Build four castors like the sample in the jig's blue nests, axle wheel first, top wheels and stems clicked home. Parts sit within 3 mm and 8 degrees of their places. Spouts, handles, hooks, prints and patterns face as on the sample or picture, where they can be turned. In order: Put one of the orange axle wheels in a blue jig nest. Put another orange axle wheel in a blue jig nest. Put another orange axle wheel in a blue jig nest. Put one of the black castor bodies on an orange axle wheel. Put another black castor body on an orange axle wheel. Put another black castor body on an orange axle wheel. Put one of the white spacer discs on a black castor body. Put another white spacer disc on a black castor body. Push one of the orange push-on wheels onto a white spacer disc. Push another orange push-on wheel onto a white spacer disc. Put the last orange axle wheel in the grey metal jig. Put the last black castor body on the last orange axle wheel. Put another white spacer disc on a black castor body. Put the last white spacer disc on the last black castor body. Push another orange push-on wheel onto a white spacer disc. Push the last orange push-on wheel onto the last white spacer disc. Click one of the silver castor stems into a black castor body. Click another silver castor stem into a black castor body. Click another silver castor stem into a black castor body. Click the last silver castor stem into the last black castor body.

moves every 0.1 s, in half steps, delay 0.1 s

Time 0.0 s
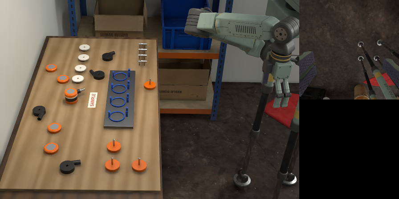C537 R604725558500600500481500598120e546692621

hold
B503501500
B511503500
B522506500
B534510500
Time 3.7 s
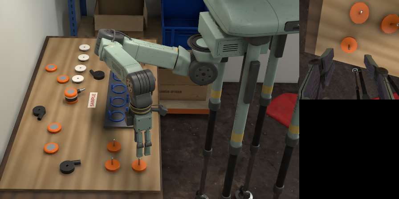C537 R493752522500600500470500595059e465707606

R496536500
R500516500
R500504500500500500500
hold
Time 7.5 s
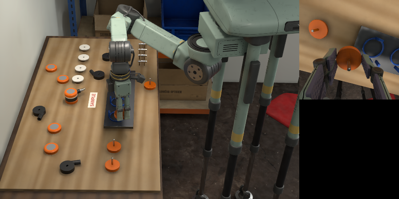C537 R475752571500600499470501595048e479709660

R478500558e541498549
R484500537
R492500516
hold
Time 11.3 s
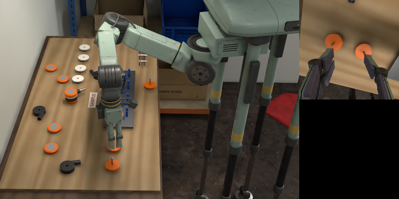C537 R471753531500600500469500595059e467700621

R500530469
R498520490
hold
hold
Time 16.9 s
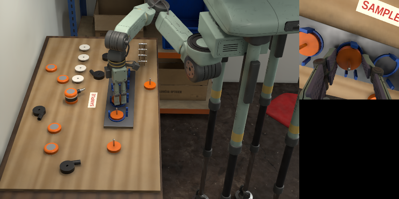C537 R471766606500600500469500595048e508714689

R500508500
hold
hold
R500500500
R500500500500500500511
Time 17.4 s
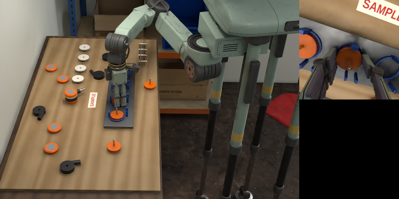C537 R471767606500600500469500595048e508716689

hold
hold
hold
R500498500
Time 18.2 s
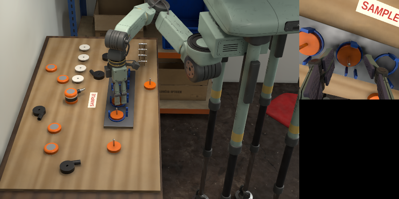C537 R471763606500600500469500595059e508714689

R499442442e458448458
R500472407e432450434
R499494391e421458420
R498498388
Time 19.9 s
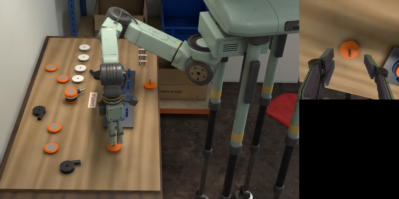C537 R471759544500600500469500595059e470701635

R499526502
R500544500
R500554500
R502548501
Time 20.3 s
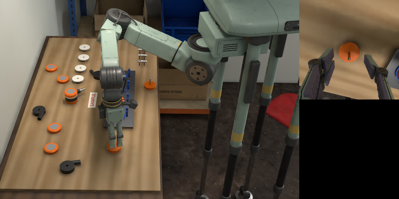C537 R471764545500600500469500595059e469703635

R500530500
R500512500
hold
hold
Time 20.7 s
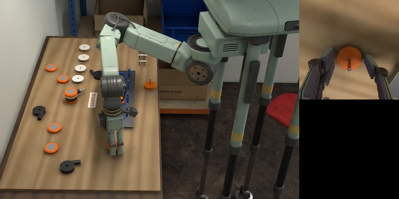C537 R471771545500600500469500595059e468706635

R500500500500500500484
hold
hold
hold
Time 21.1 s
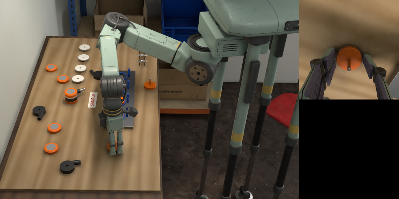C537 R471771545500600500469500595051e468706635

hold
hold
hold
hold
R500488500
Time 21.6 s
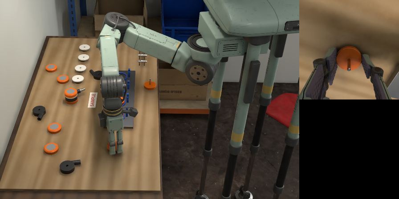C537 R471771545500600500469500595048e468706635

R500470500
R501442507
R499422520
R499426553
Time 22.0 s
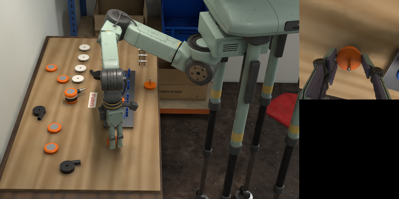C537 R471762546500600499469500595048e469704636

R499444584
R499472608
R500492620
R501500623
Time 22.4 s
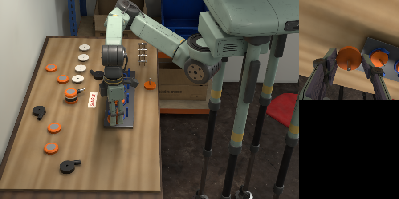C537 R471752564499600499469501595048e477701652

R499502626e575524607
R501502623
R501502623e587530591
R500502624e608506585
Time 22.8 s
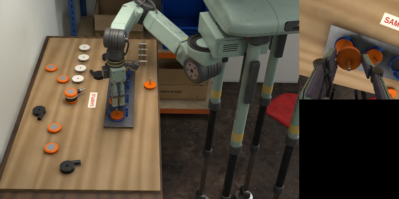C537 R471752591499600499469501595048e492707675

R499502626e613504574
R500500624e617496561
R499500622e613502550
R499500622e603516541
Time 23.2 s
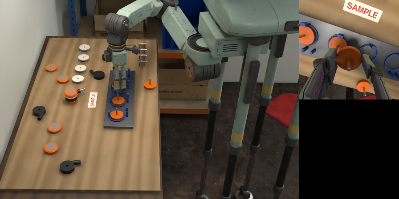C537 R471752617500600499469501595048e516709691

R499500622e594528534
R500500615e591500519
R500502598e575490510
R499500571
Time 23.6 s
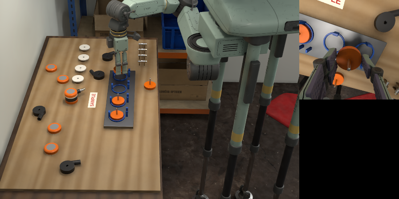C537 R471752642500600499469501595048e537712698

R499502544
R499500520
R500500504
hold
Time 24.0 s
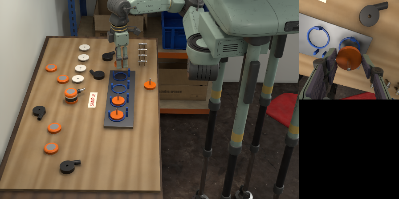C537 R471752650500600500469500595048e545712699

hold
R500510500
R500524500
R502540501
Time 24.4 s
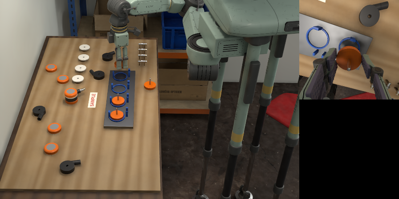C537 R471754650500600500469500595048e545712699

R502550501
R500550500
R498542499
R498528499
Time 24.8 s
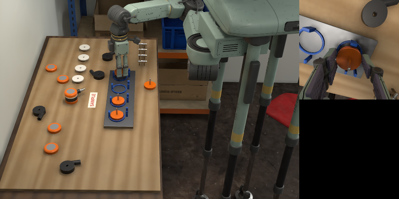C537 R471764650500600500469500595048e545718700

R498518499
R500510500
hold
R500500500
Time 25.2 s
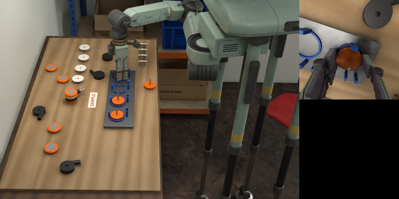C537 R471767650500600500469500595048e545720701

hold
R500500500500500500511
hold
hold
hold
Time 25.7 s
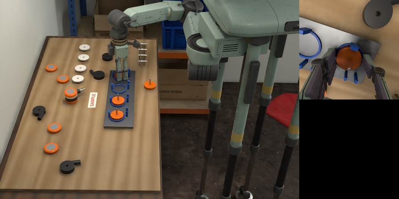C537 R471767650500600500469500595055e545720701

R500498500
R500484500
R498466499
R493442501500502500500
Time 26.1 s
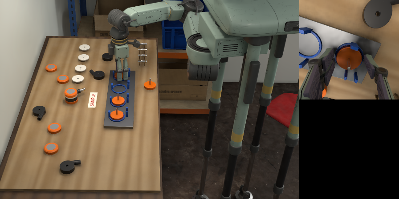C537 R471766650500600500469500595059e545720701

R482426505500510500500e483454490
R463444509500534500500e476446486
R446472511500558500500e463456484
R438494514500572500500e460468485
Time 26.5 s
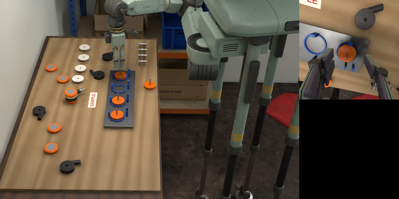C537 R467753651500600500480500598059e542711699

R438502514500576500500e459472484
R438510514500576500500e460476485
R443520512500570500500
R457528510502554501500
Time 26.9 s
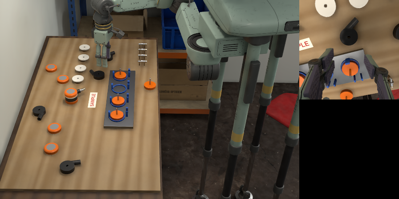C537 R454753654500600500533500594059e533705696

R480530506501530503500
R493520501501512503500
hold
R500500500500500500500
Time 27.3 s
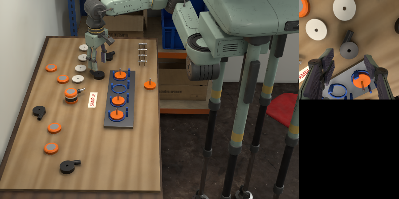C537 R448759656500600500557500582059e529705695

hold
R500502500
R500512500
R500528500
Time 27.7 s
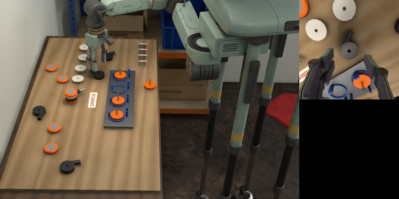C537 R448759656500600500558500582059e529705695

R501548498
R501560498
R500548500
R500532500
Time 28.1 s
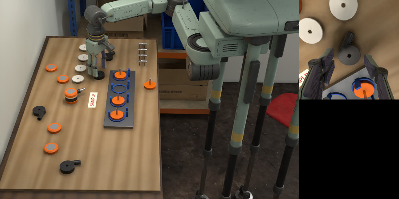C537 R448768655500600500558500582059e529709696

R502514501
hold
hold
R500498500500500500484
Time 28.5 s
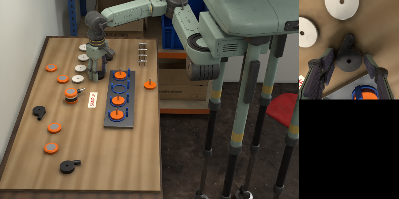C537 R448772656500600500557500582059e529711696

hold
hold
hold
hold
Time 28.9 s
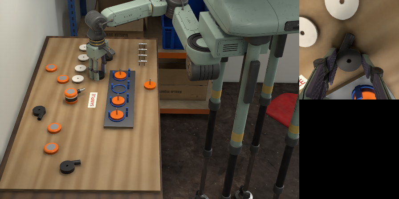C537 R448772656500600500557500582047e529711696

hold
hold
hold
R500486500
R500468500500502500500
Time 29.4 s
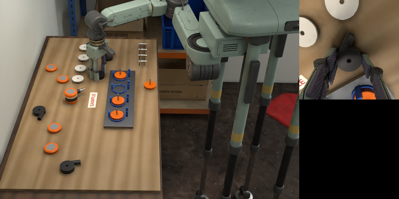C537 R448772656500600500557500582047e529711696

R503448499500510500500
R507438499500522500500
R510446498500542500500
R512460497500562500500
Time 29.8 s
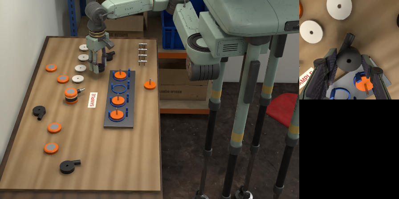C537 R449760655500600500567500575047e530706695

R515472496500572500500e516476494
R518476495500574500500e513492500
R522480495500574500500
R525486494498574499500e519494502
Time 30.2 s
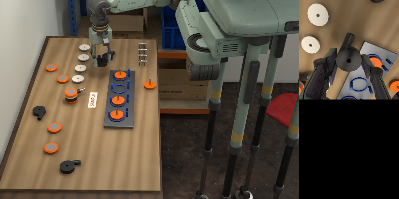C537 R452754654499600500595500531047e533701694

R527490495498574499500e520504505
R528494493500574500500e524492501
R529498494501572498500e523496502
R530498492500574500500e520506505
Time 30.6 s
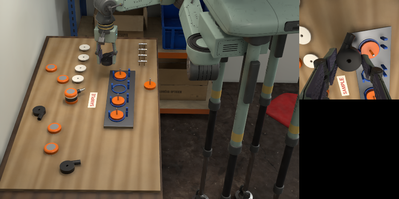C537 R458752653499600500597501477047e538699695

R529500494500574500500
R529500494498574499500e524496501
R530500492498574499500e522504504
R530500492500570500500e525494499
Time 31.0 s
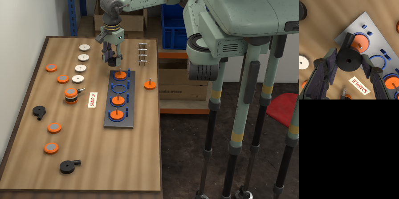C537 R465752652500600500571500429047e543699695

R532500493501556498500e529486496
R530500492500538500500e524500501
R517500497500520500500e513508504
hold
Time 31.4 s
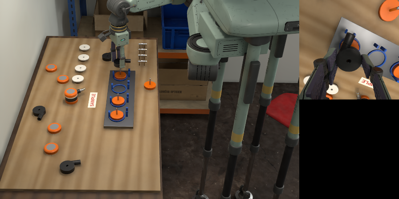C537 R471752650499600500541501409047e549698695

R500500500
hold
R500502500
R498510499
R498520499
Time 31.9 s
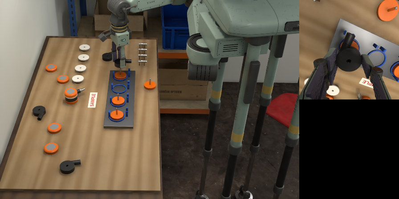C537 R471753650500600500540500408047e549699695

R500524500500498500500
R500524500
R501530498
R500538500
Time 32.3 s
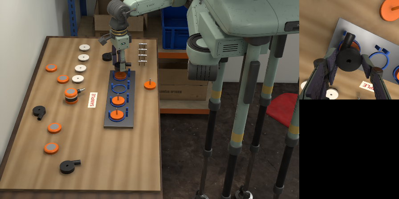C537 R471757650500600500541500409047e549701696

R500534500
R500526500
hold
R500504500
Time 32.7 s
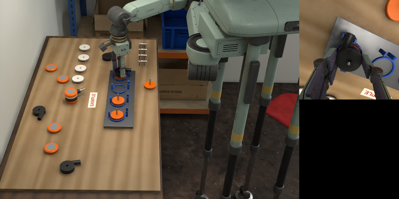C537 R471764650500600500541500409047e548703697

hold
hold
R500500500500500500511
hold
hold
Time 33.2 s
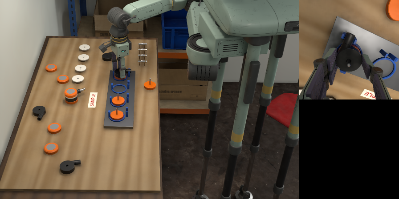C537 R471765650500600500541500409047e548704697

hold
hold
hold
R500492500
R500480500
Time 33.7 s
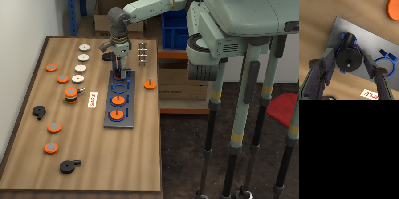C537 R471765650500600500541500409058e548704697

R493460497
R482438487500498500500
R458442467500490500500
R428466443500478500500
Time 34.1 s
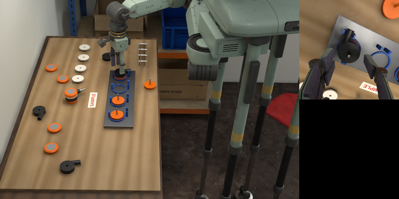C537 R469757649500600500541500409058e547700696

R406490428500466500500
R401500425500458500500
R401502424500454500500
R402502426499454502500
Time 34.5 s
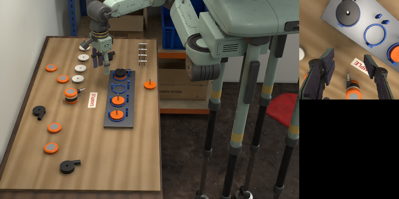C537 R451752635500600500561500421058e523698690

R399502424499452502500
R400502423499452502500
R400502423501452503500
R400502423501452503500
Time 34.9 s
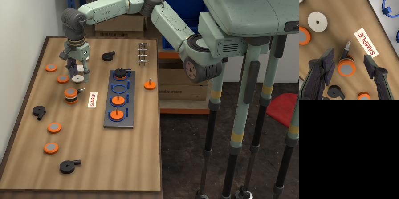C537 R430752619501600500584499446058e499700678

R399502424499452502500
R401502425499452502500
R405508430501458503500
R416520435501468503500
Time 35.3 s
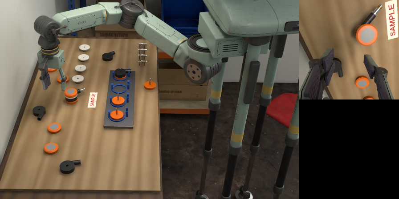C537 R409752603501600500598499478058e479704658

R438528454501480503500
R465532476500490504500
R486526493
R496512500499500502500
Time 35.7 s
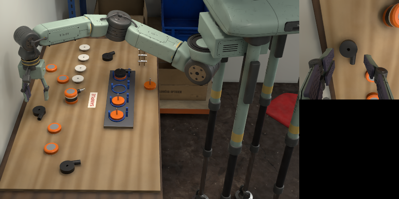C537 R396757593501600500600499495058e470709643

hold
hold
hold
R502514501
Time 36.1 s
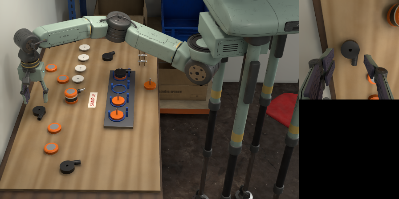C537 R395758593500600500600500495058e470709643

R502530501
R504548502
R504558500
R502550501
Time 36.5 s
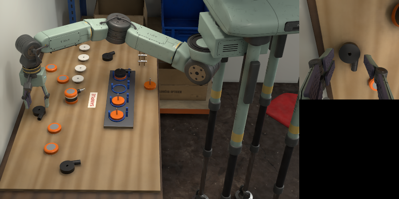C537 R396766593500600500600500495058e470712644

R500534500
R500514500
hold
hold
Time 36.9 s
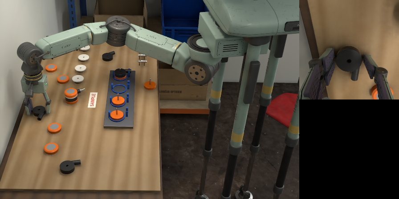C537 R396772593500600500600500495058e469716646

R500500500500500500485
hold
hold
hold
hold
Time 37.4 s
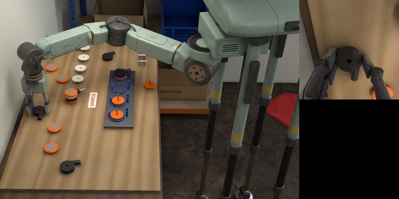C537 R396772593500600500600500495048e469716646

hold
hold
hold
R500486500
R500470500
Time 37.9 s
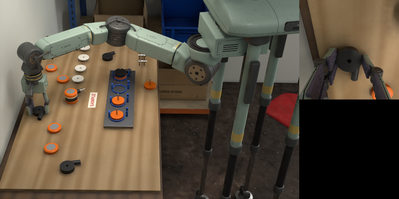C537 R396772593500600500600500495047e469716646

R505442498500498500500
R514422498500492500500
R539422497500472500500
R568438493500452500500
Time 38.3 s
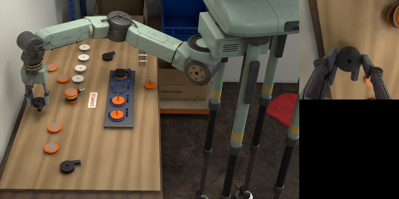C537 R398759593499600500600501499047e470710645

R587466491501438498500
R596486491501430498500
R597500491499430497500
R600502491499428497500
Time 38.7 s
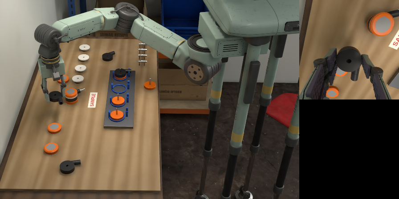C537 R417752590499600500590501544047e477706655

R601502489501428498500
R599502488501428498500
R599502488499430497500
R599502488500430496500
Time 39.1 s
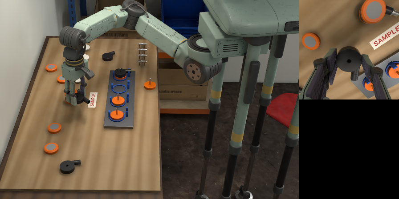C537 R438752588499600500556501583047e482707664

R600500491501428498500
R601500489501430498500e523488522
R596502489499440497500e524478518
R592502489499452497500
